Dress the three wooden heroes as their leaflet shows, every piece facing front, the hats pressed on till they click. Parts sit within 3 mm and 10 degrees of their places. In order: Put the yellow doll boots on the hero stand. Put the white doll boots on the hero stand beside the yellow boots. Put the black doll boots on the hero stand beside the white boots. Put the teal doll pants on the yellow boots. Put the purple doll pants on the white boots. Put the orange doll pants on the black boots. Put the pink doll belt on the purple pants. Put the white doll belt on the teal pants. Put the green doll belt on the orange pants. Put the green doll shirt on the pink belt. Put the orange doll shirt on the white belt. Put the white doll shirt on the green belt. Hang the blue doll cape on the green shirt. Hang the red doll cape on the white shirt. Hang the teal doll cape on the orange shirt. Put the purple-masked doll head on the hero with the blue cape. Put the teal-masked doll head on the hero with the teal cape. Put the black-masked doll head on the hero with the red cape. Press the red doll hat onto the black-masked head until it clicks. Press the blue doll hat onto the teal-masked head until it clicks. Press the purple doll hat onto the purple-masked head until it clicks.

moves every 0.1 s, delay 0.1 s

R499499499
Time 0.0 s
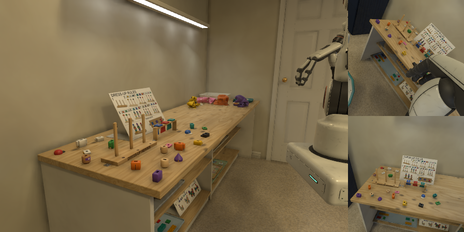C512 R677518530501600500400501510136t521485675i530648677m506649678r482650673l460647646e651440448

Ri499500500m500497500
Ri497500500m500473498r500485502l500497502
Ri494500500m501438479r501441491l502469509
Ri493500499m502424446r502417458l509424494
Rm503446440r503431425l510415454
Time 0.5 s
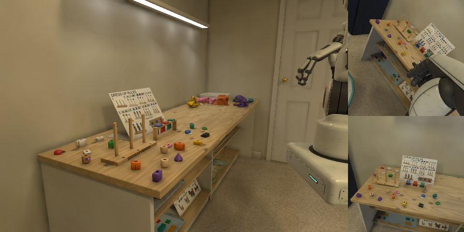C512 R677518530500600500400500510126t521485675i527648677m506615673r482625674l461637651e651440448

Rm502478458r502470436l506447436
Rm501496484l501488453
Rm500499491r501500492l500502479
Ri500501500m500500494r501500497l501501493
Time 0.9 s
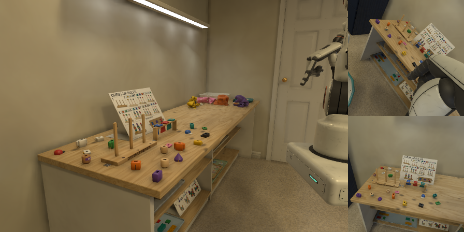C512 R677518530500600500400500510097t521484675i522643678m509562612r485557597l469554593e651440448

R492500501t500506501i500496500l501500495
R481499503499501500500t500511501i500490500l501500498
R470503506498502501500t500513501i500488500
R461510507497502501500t500513500i500489500
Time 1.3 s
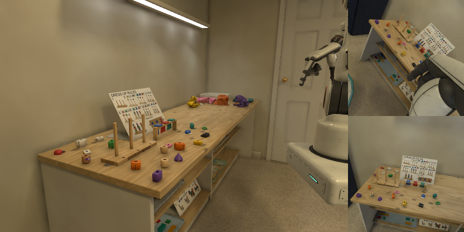C512 R674518531500600499401500510088t522491676i522637678m509562606r486557594l470555585e650440448

R457516508496503501500t500512500i500488500
R455519508496503502500t500512500i500488500
R453520508496503502500t500513500i500489500
R453520509496503502500t500512500i500489500
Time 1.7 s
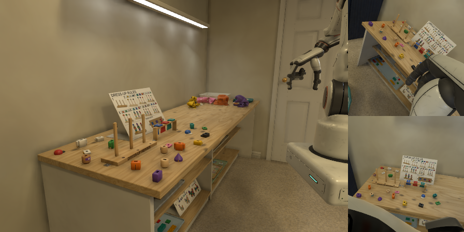C512 R656524534499600493401500514063t522507677i522621678m509562606r486557594l470555585e645439448

R452520509497503503500t500511500i500488500
R453520508497503503500t500510500i500489500
R453520508496503503500t500510500i500495500
R453519508496504502500t500503500i500495499m500500499l500500499
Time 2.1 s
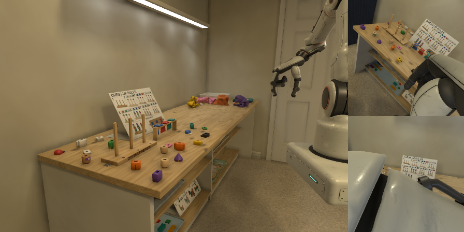C512 R635533538496599486402498518042t522521677i522607678m509562606r486557594l470555585e642440451

R453520508497504502500t501515497i501481496m500500496r500501497l500501497
R453520507497503502500t500502500i499500500m501500500r499500500l500500499
R453520507497504503500t500509499i500495499m500500499r500500499
R453520507497504503500t499495502i499510502m500500502r500500502l500500502
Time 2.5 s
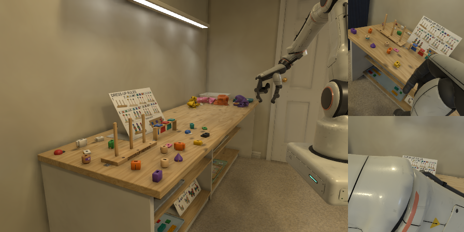C512 R615542541493598479403498523023t522534675i522594676m509562603r486557592l470556583e638442457

R454520507497504502500r500500501
R454521507497504502500
R454521507497504502500t500498500
R454521507497504502500
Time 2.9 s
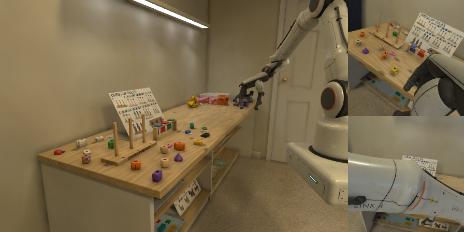C512 R594551544490596473404498529032t521529677i522604678m509562605r486557594l469556585e633445464

R454521506497504502500
R455521505498504503500
R455522506498504502500
R455522506497504502500
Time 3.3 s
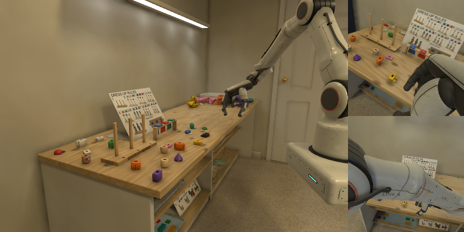C512 R574561547487594468406498534033t521528677i522604678m509562605r486557594l469556585e626450472

R454524505497504502500
R455524504497504501500
R457524503497504501500
R461524502498504501500
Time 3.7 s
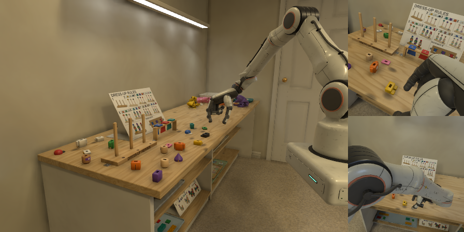C512 R554571549484592463408499538033t521528677i522604678m509562605r486557594l469556585e618458480

R468523500499503501500
R475521498499503501500
R482520496
R488517495
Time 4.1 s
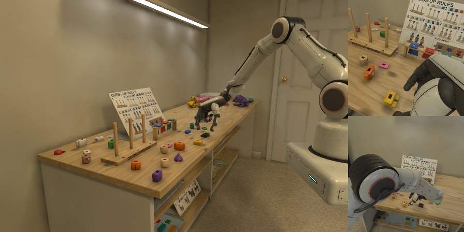C512 R539582549483590460409501542033t521528677i522604678m509562605r486557594l469556585e610465485

R494511495
hold
R500500499
hold
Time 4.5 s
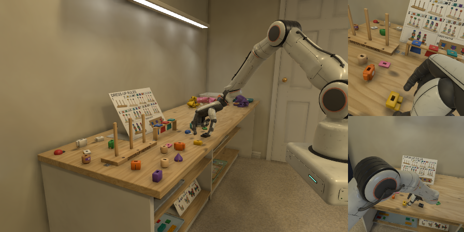C512 R536587547482590460409501542033t521528677i522604678m509562605r486557594l469556585e608467486

hold
hold
R501498500
R501497499
hold
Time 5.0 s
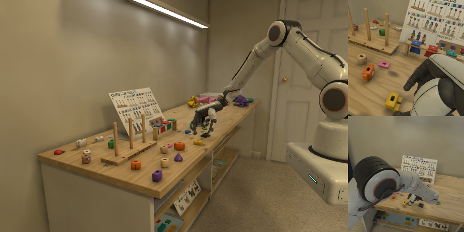C512 R536587548482590461410500543033t521528677i522604678m509562605r486557594l469556585e608467486

hold
R499500498
R494504492
R488509486499500500500
R488515485
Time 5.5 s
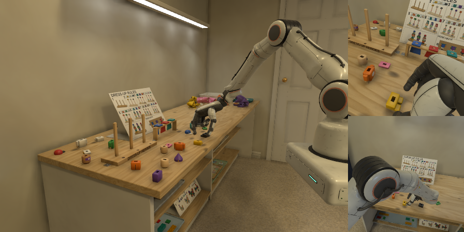C512 R535587546481590460410500543033t521528677i522604678m509562605r486557594l469556585e608467486

R491518489t500504500i500497500
R495517494500501501500t500506500i500494500
R498514497t500506500
R500508498t500505500i500494500
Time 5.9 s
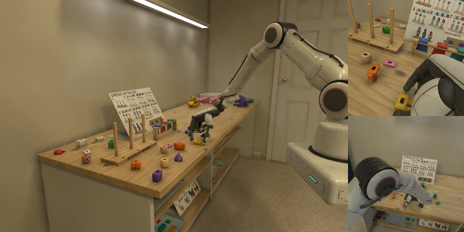C512 R531595542481590460410501543029t521532677i522602678m509562605r486557594l469556585e605469487

Rt500505500i500494500
Rt500505500i500494500
Rt500502499i500497499
Rt500506498i500493498m500500498r500500498l501500498
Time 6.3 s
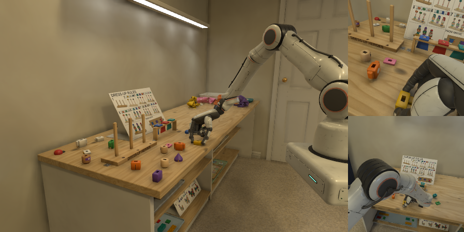C512 R530597541481589460410500543021t521536677i522597679m509562605r486557594l469556585e604470488

Rt501511497i501488497m500500495r500500496l501500496
R500498499t501513497i501488497r500500496
R498491498501501500500i502487497m500500495r500500496l501501496
R493482495501503501500m500500496r500500496l501501496
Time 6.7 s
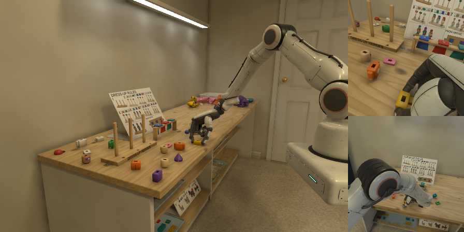C512 R530597541481589460410500543020t521537676i521595678m509562601r486557590l470556581e604470487

R483476490500508502500m500500496r500500496
R471474484500513503500m500500496r500501496l500501497
R461474478501518503500m500500496r500501496l500501497
R455472475501521502500m500500496r500501496l500501497
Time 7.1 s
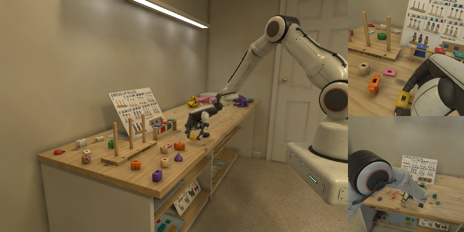C512 R522588538474589463416497554020t521537676i522595678m509562596r486557586l470557577e603462480

R453472474500522501500m500501496r499501497l500501497
R451471474500522500500
R451473473499521499500m500502498r499502498l500501498
R451474472499521499500
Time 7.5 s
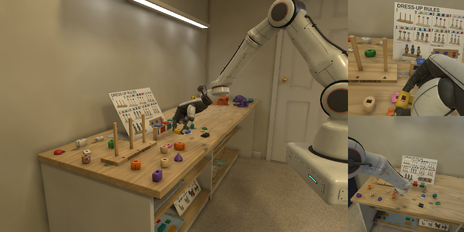C512 R501576528461588473438496578021t521537676i522595678m509563591r486558581l469559574e598452463

R450475472500522499500
R449473471501522499500m500500499r500502499
R449473471502523499500
R448472473502524500500
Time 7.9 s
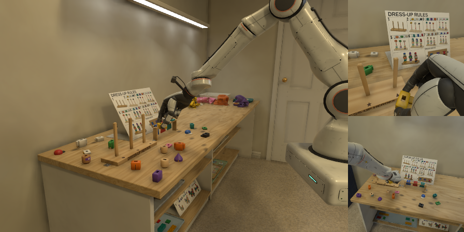C512 R479566516456589486466498594021t521537676i522595678m509564589r486560580l469559572e592449449

R450474472502524501500
R452476471502524500500
R456479473501522499500
R458482474500520499500
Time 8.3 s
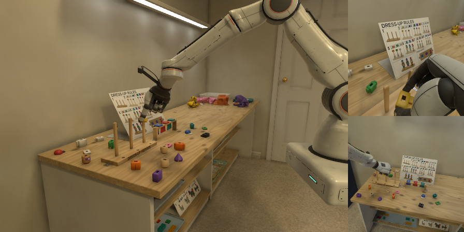C512 R458555505454588505502496600021t521537676i522595678m509564589r486561580l469559572e579453439

R463486478500517499500
R467489481500514500500
R472491486500513500500
R476493487499512501500
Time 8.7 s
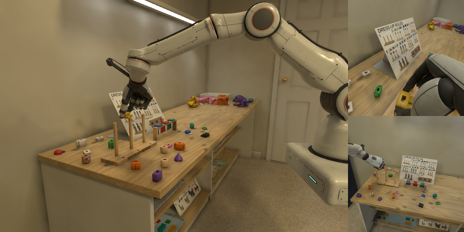C512 R443548495458589516529497596021t521537676i522595678m509564589r486561580l469559572e564467434

R481497487498510501500
R486503490498508501500
R491507493499506501500
R496506497500503501500
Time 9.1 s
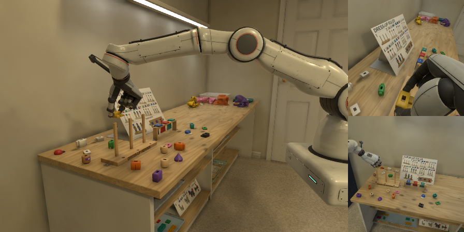C512 R434547489460590520544499590021t521537676i522595678m509564589r486561580l469559572e552485432

hold
hold
hold
hold
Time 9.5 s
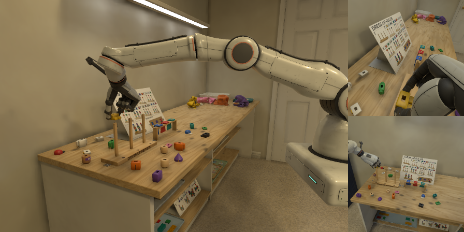C512 R433549488460589521547500588021t521537676i522595678m509564589r486561580l469559572e550489431

hold
R501499501
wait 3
R503504498
R505509497499501500500
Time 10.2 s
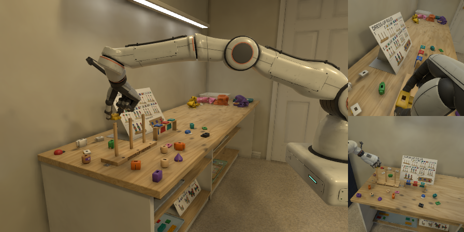C512 R433549489460589521547500589021t521537676i522595678m509564589r486561580l469559572e550489432

R504512497
R502513499
R501519500
R501527500
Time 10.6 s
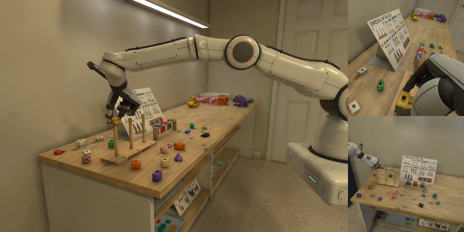C512 R434554488461590521547500588021t521537676i522595678m509564589r486561580l469559572e551489431

R501537500
R501543500
R501546500
R501543500500500501500
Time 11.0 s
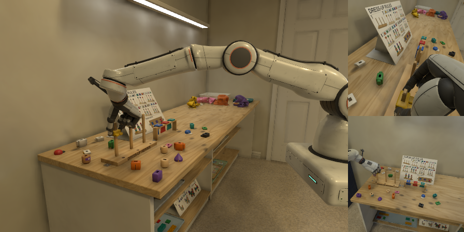C512 R434570488461590521547500588021t521537676i522595678m509564589r486561580l469559572e549493431

R501537500
R501532500
R501524500
R501517500
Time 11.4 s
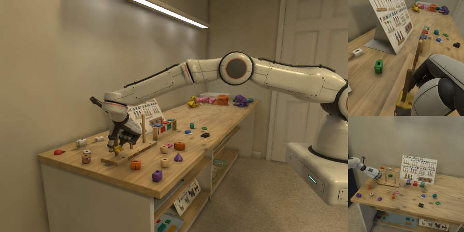C512 R434587488460589521548500588021t521537676i522595678m509564589r486561580l469559572e546501432

R501508500
hold
hold
R501498501t501509498i501490498
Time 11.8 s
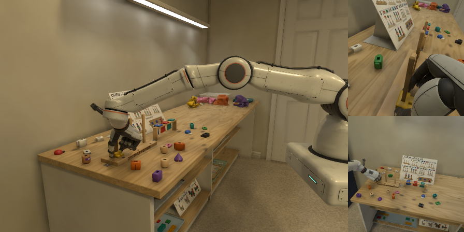C512 R434592488460589521547501588021t521537676i522595678m509564589r486561580l469559572e546503432

R501497501t500503499i500497499
R501496500t500499500i500501500
R501495500t500499500i500501500
R501493500t500498500i500502500
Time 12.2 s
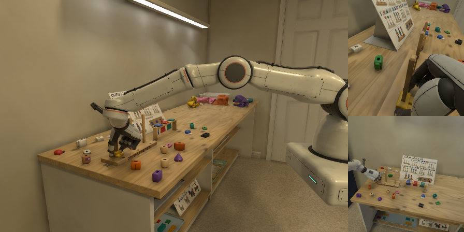C512 R434591488460589521547501588023t521536676i521597678m509564589r486561580l469559572e546503432

R501489500t500498500i500502500
R501482500t500495500i500506500m500499503r500499502l500499502
R503475499m500499508r500496505
R508466497t501497500m500497510r500497509l501497507
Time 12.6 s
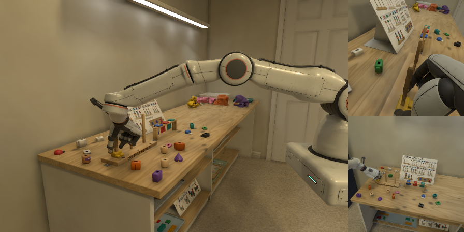C512 R434585488460589521547501588029t521532676i521601678m509563591r486560581l469559573e547500432

R513458494500500499500m499499510r500499506l501499504
R522452490m499500508r500500504l501498507
R530453488501499499500m500500503r500500503l501499506
R534452488501499501500m500500503r500500503
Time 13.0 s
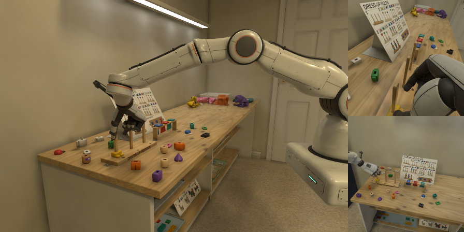C512 R441567485460589521547500588031t521530676i521604678m509561603r486557589l469556581e552485430

R533452488500499502500r500500503
R531451490500500502500m500501502r500500503
R529452493l500500501
R523455496
